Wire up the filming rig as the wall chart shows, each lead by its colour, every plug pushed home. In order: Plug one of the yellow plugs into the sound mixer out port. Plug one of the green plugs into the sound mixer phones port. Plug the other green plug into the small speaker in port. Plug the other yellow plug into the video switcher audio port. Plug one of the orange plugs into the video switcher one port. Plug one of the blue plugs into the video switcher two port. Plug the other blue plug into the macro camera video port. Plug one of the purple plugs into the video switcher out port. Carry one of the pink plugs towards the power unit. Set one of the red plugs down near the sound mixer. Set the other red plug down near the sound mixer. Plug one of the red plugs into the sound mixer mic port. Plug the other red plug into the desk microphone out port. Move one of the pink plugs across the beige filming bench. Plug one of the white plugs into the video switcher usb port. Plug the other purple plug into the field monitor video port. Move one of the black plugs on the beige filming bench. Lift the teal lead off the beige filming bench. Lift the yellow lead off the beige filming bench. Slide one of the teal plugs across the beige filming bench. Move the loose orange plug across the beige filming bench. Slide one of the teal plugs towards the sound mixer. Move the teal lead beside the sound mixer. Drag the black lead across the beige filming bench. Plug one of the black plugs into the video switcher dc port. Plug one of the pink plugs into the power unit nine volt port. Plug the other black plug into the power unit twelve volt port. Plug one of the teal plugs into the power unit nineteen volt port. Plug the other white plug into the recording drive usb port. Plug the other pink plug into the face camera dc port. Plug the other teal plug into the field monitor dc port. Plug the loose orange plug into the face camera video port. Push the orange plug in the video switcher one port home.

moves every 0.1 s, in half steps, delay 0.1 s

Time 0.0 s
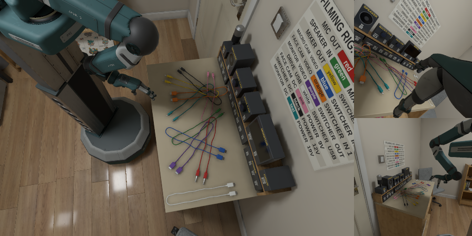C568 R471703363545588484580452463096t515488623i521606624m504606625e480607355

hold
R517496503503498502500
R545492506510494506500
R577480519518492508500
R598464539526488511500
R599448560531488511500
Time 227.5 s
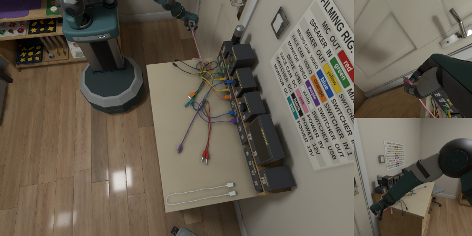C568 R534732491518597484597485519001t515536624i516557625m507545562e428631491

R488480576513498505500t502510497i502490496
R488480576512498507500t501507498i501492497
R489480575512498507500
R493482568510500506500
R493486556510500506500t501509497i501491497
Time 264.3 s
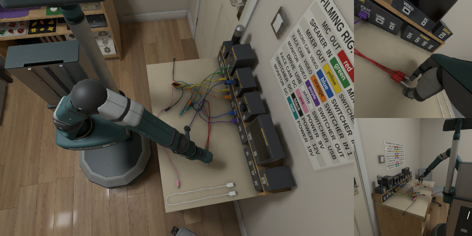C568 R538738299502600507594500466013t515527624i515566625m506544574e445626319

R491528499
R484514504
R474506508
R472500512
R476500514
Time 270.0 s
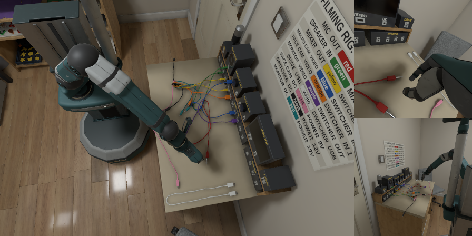C568 R530726304522596517561500421011t515528624i515565625m506544574e435629355

B447500503
B454500502
B464500501
B475500501
B487500501
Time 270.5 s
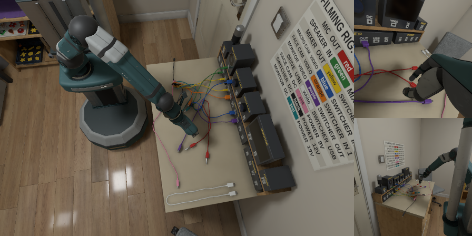C568 R527725332522596517562500421011t515528624i515565625m506544574e431629382

hold
hold
hold
hold
R495504474500504500500
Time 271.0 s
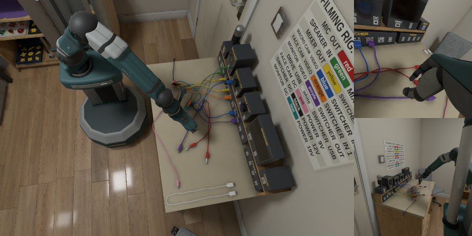C568 R526726335522596517562500422011t515528624i515565625m506544574e430629385

R489508443500510500500
R483514414500514500500
R479516402500516500500
R480514412498514499500
R485510435498510499500
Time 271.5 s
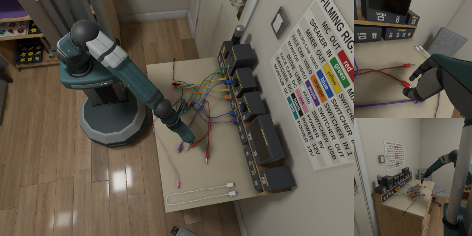C568 R524728319523596516555501416011t515528624i515565625m506544574e431634378

R491504464
hold
hold
hold
hold
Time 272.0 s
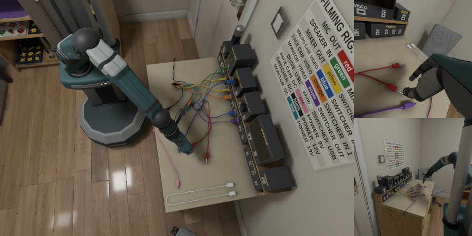C568 R522729311524596514551500414011t515528624i515565625m506544574e432636375

R515518511500498500500
R528536519500494500500
R537552524500492500500
R535554523500494500500
R524548519500496500500
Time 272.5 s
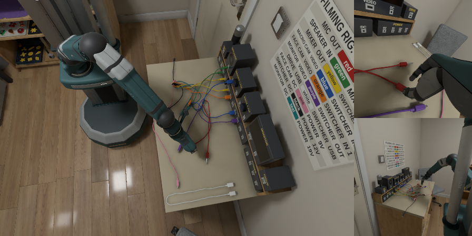C568 R527737314523596515555500416011t515528624i515565625m506544574e436640374

R513538510
R504522505
hold
R499500502500500500500
R500500500
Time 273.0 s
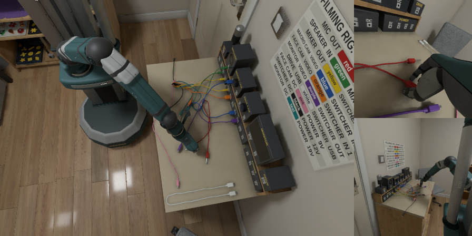C568 R530744316523596515556500417011t515528624i515565625m506544574e440645373

Rt500504500i500495500
hold
Rt500504500i501495500
Rt500504500i501495500
Ri501495500
Rt500502500i500499500
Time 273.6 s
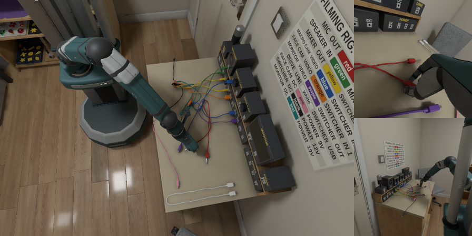C568 R530744316523596515556500417005t515532624i516560626m506544574e440645373

Rt500506498i501492497m500500499
Rt501514495i502485494m500500497
Rt502520492i504480491
Rm500500497
Rt501516494i501483493m500500497
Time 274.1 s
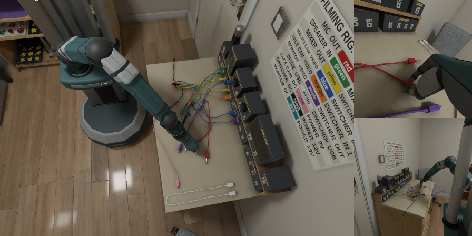C568 R530744316523596516556500417002t516534624i518557625m507544572e440645373

Rt502509497i495490496m500500497
R500496500t505507499i495492497m500500497
R498482499t506508498m500500497
R497464498i501492498m500500497
R497456498t502510497m500500497
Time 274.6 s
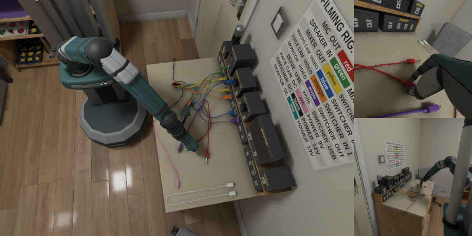C568 R530743316523596515556500417003t516533624i516557625m507544568e439644373

R496462500
R498476499t500509498m500500497
hold
hold
hold
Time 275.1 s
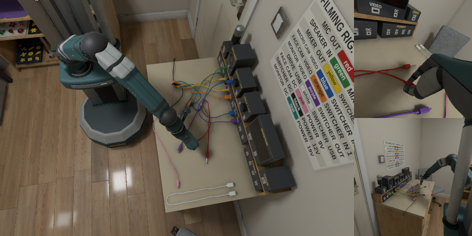C568 R529735316523596515556500417003t517534624i516558626m507544564e437640375

R495474516510510499500
R491448532521520496500
R487422546528530496500t501510497i502490496m500501500
R486412556534534497500t500508497
R487408566538538499500t500511497i502489496
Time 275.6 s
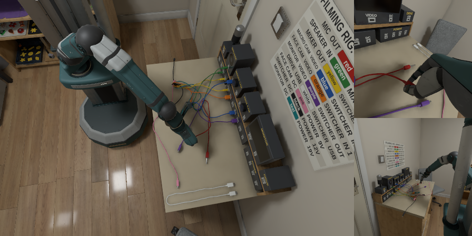C568 R528726322528593524545509411002t516534624i516558626m507544563e433635379

R489410575538540502500t501513496i502487496
R491422583539542504500t501515495i502486495
R497432593540546507500t502517494i503483493
R501438605541548510500t502519493i503481492
R504440611539548513500t502520493
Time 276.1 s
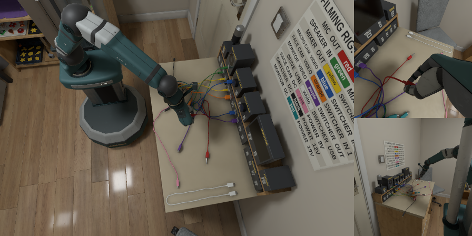C568 R525704342539582541510541409002t516534624i516557625m507545563e425625389

R506446617536548518500
R507454622532550521500i504481492
R511478627527548525500
R515504629522544527500
R519528627516540528500
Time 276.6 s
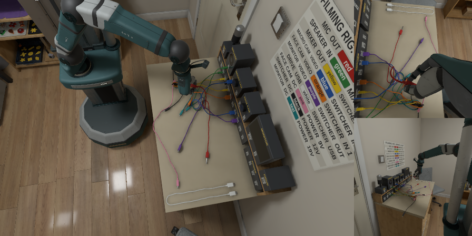C568 R527692372547576545465563430001t516535624i521557626m507545563e426622399

R520540625511538529500t504518493i497480491
R521548623506536529500
R520552621500534528500t507518493
R520562612497530529500
R519572602494526526500
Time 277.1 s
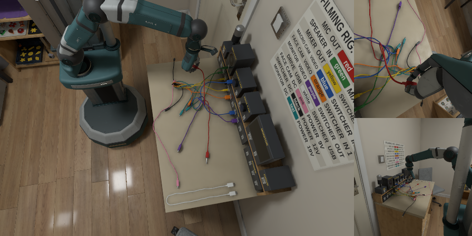C568 R531702403542584536430555454001t514535624i520557626m507545563e439630409

R520584584494520522500
R518588568493514519500t505516494i500483493
R517588558493510517500t504510497i498489496m500500499
R515586553494510515500t503508498i498491497
R512582539494506510500i500492497
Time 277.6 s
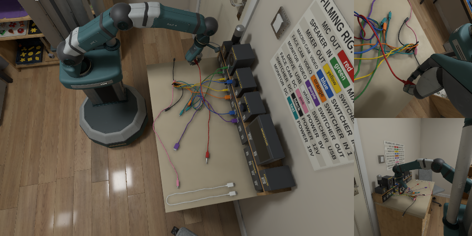C568 R535723425529593523414536465002t518534624i517557626m507545563e456649419

R507576523497504505500t500509497i501492497
R503562511
R501546503
R498524499t499509497i501490497
Rt499508498i501491497
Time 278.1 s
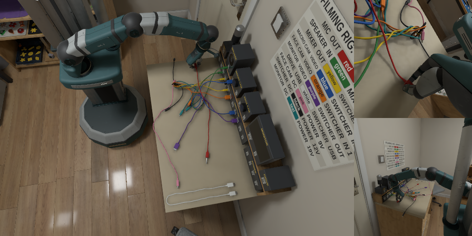C568 R537741431525595519411530467003t519534624i516558625m507545562e462662423

hold
hold
hold
R500500500
hold
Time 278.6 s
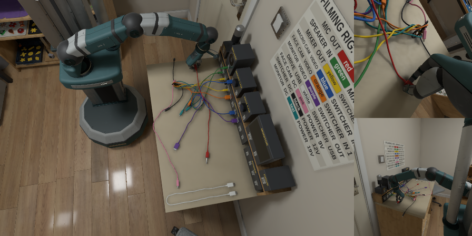C568 R537742431525595520411530467003t518533624i516558625m507545562e462662423

hold
Rt499509497
hold
Rt499505498i501495498
Rt500501500i500499500
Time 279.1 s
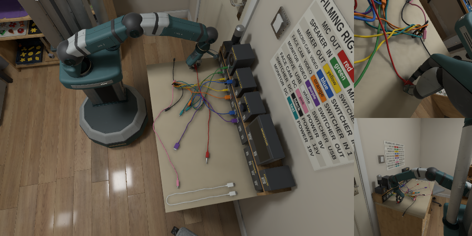C568 R537742431525595520411531467003t517534624i516558625m507545562e462662423

Rt501498500i500502500
Rt501496500i500504500
Rt500494500i499507500m500500502
Rt498494500i499507500m500497504
Rt498498500i499504500m500500505
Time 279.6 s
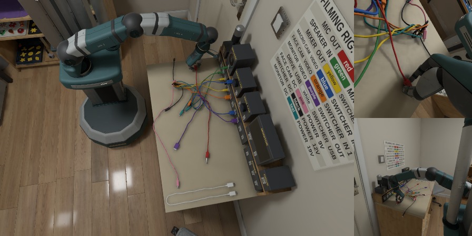C568 R537742431525595520411531467009t518529624i516562625m507545563e462662423

Rt498500500i500502500m500498505
Rm499500506
R500498500
R500496500i500501500m500501504
Rm500500502
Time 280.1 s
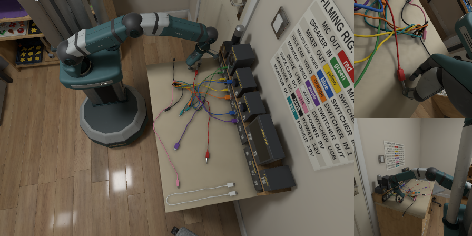C568 R537742431525595520411531467013t516527624i515566625m506543571e462662423

R500496500m500500502
R498496499i500499500m500500502
R498494499
R497488501
R496478500
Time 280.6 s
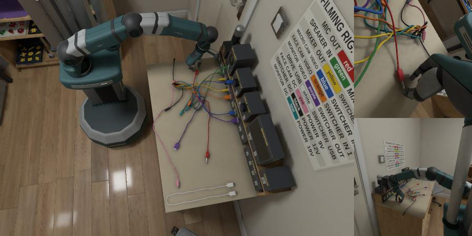C568 R537741431525595520411531467013t516527624i515567625m506543574e462662423

R492464498500498500500
R488454493501496498500
R485450489505492496500
R485444482507486492500
R480436470511478485500
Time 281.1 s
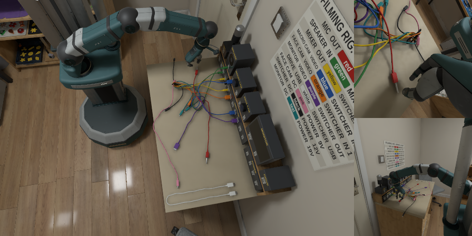C568 R535732430526594522412532465013t516527624i515566625m506543574e458654422

R478424459512470479500
R473414452513464478500
R475422460509468480500
R485456478504482489500
hold
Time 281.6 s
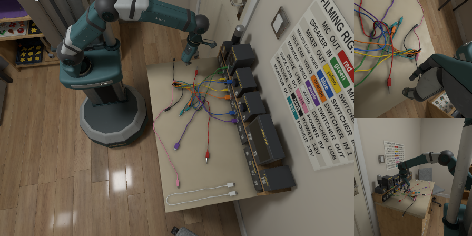C568 R529713420533586538430550448013t516527624i515566625m506543574e443633415

hold
hold
R498494471502484492500t500502500i500498500
R499490439505466484500t500505499i500495499m500500498
R499484402505448475500t500502500i500498500m500501500
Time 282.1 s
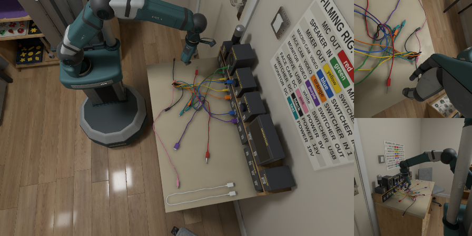C568 R529711418533585542436553445012t516527624i515566625m506543574e440631414

R499482379499434469500t500499500i500501500
R501478368491426467500
R500478366484422468500
R507484365476422470500
R512494365469422475500
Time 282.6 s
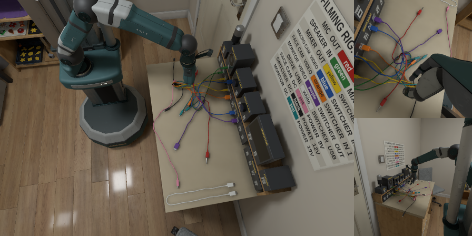C568 R529706389524579556491559420011t515528624i516565625m507544574e431625402

R520506366464424479500
R526516369459424483500
R529522371454426487500
R530526374450428490500
R531530377450432494500
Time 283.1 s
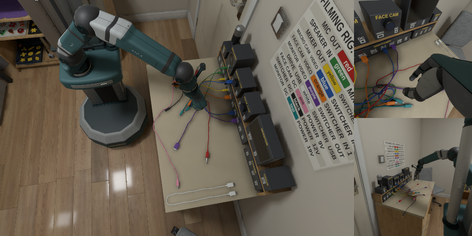C568 R534708355504593537557529423012t515528624i516565625m506544574e434630391

R529536380450438498500
R529544383453448501500
R530554385457456503500
R530560390465464505500
R528562396471472506500
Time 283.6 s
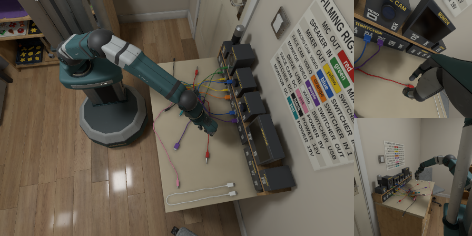C568 R541718323495600496590503456012t516528624i516565625m506544574e443644378

R523552421476480505500
R516538445485486503500
R507518472490492501500
hold
hold
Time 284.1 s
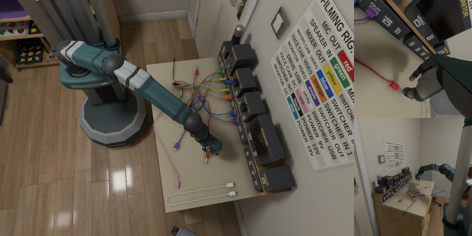C568 R546729304493597477596501472012t516528624i516565625m506544574e449662369

hold
R501520505
R503542511
R504556514500498500500
R503556511
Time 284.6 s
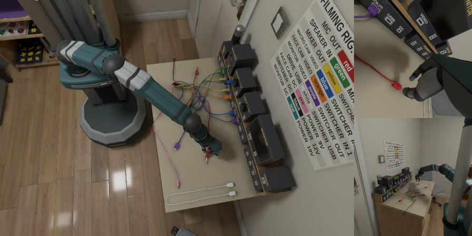C568 R547733305493597477596500472012t516528624i516565625m506544574e449662369

R501546505
R500534500
R498516499
R498504499
hold
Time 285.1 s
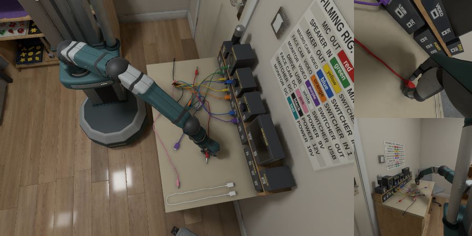C568 R547744306493597477596500473012t516528624i516565625m506544574e451666369

hold
Rt500504500i500496500
hold
Rt500504500i500495500
Rt499504500i500495500
Ri500495500
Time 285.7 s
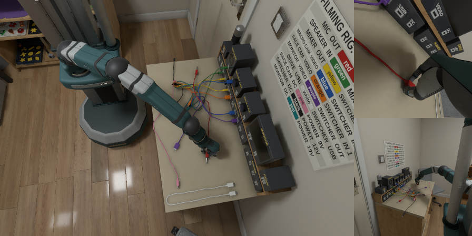C568 R547744306494597476596500473006t516532624i516562625m506544574e451666369

Rt500504500
Rt501506498i501493497m500499499
Rt502513495i503486494m500500497
Rt502520492i504480491
Rt502519493m500500497
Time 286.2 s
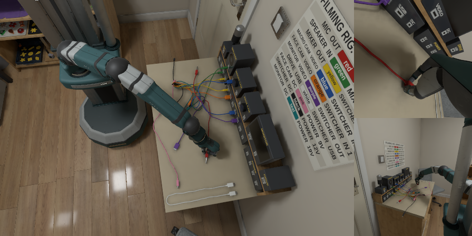C568 R547744306494597476596500473002t516534624i516558625m507544573e451666369

Rm500500497
Rm500500497
Rm500500497
hold
R501490503m500500497
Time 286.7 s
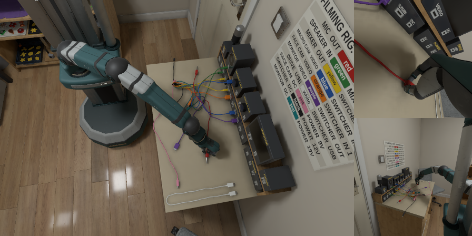C568 R547744306494597476596500473001t515535624i518558625m507544568e451666369

R501472503
R501458503
R501456503t503518493m500500497
R501468503
hold
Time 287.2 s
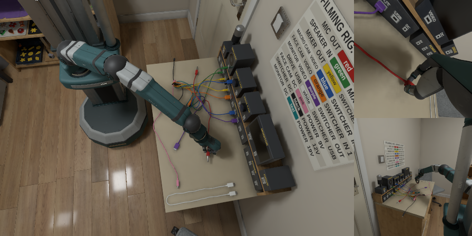C568 R547737306494597477596500473001t516535624i519558625m507544565e450663370

hold
hold
hold
R490478517508510498500t504518493i501481492m500501500
R480454535518520497500
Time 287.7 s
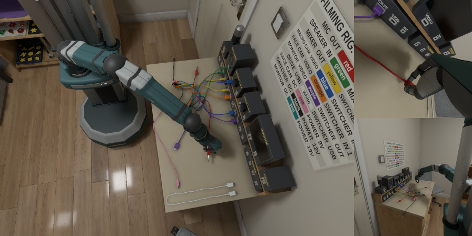C568 R547735307494597477596500473001t516535623i519558625m507544563e450662370

R471430553525530496500
R466424561533536496500
R465422568537542496500
R465426575540550495500
R470438582545560498500
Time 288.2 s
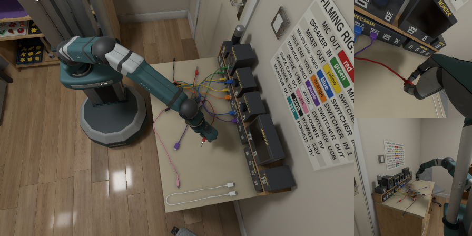C568 R540719321495600502586505449001t518535623i518558625m507545563e443645377

R475450590548568500500
R478458594550576502500
R478462596548580505500
R478464601546580508500
R478466605541582513500
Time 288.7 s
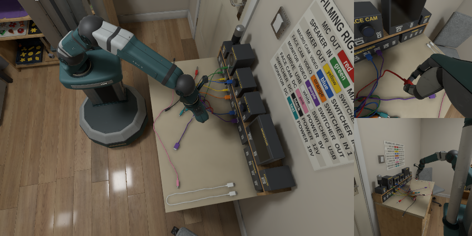C568 R534705345511590542542534416001t518535623i518558625m507545563e435633387

R478478610538582518500
R478494612532578521500
R481512607525570524500
R484524599517562526500
R485528593513556526500
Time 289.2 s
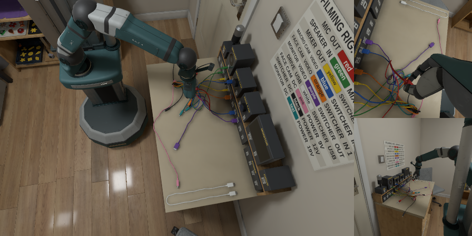C568 R529701373533579552476561424001t518535623i518558625m507545563e432627397

R486528591507552527500
R486526591504550528500
R487528590499548530500
R488536588494542529500
R491542583493534528500
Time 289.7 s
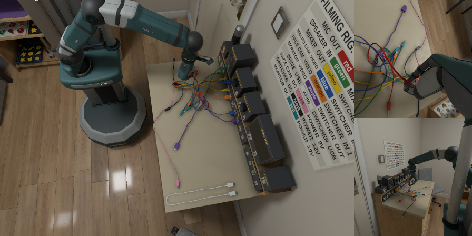C568 R525708397537584539431553451001t518535623i518558625m507545563e437629406

R494550570492526525500
R496552558491518523500
R495550548493512519500
R495546544494508518500
R496542539494508515500
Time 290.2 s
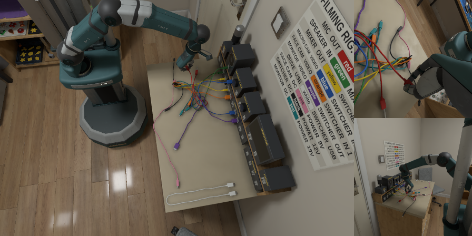C568 R523721414525593526412533465001t518535623i518558625m507545563e448638414

R497542540494506515500
R498544536492506514500
R498548531493506512500
R497550521
R499550513498500503500
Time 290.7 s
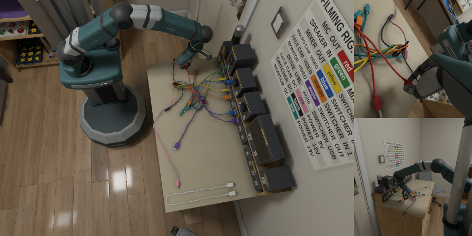C568 R521733424514597518407519469001t518535623i518558625m507545563e455649420

R500542504
R499534502
R497520501
hold
hold
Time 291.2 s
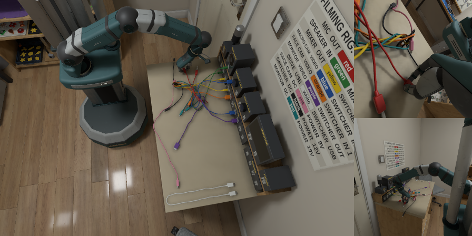C568 R521743426512598517406517469001t518535623i518558625m507545563e458654421

hold
hold
hold
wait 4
Rt501509497i500490496
Rt501500500i500499500
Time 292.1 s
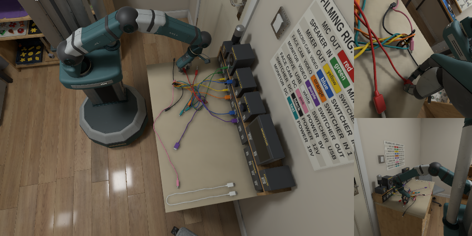C568 R521743426512598517406517469002t518535623i518558625m507545563e458653421

Rt500498500i500502500
Rt500496500i501504500
hold
hold
Ri500501500
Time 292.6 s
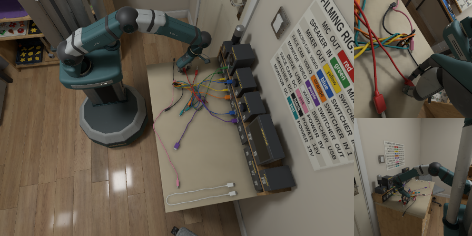C568 R521743426512598517406517469008t518531624i518562625m507545563e458654421

Ri500501500m500500501
hold
R500498500
R500496500
Rt499500500i499501500m500499502
